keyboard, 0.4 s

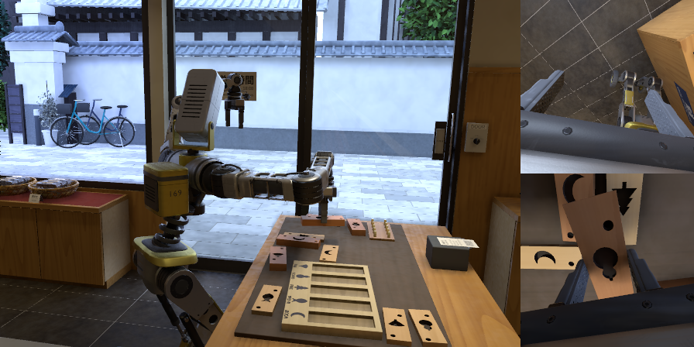R 231 457 1576, 1 100 -2, -1 2 100, 51. L -120 183 2175, 0 100 0, 55 0 -83, 110. Base. Camera 1403, 0 19 98, 100 -2 0

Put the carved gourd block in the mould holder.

R> a1 s118 k1 e3 x10
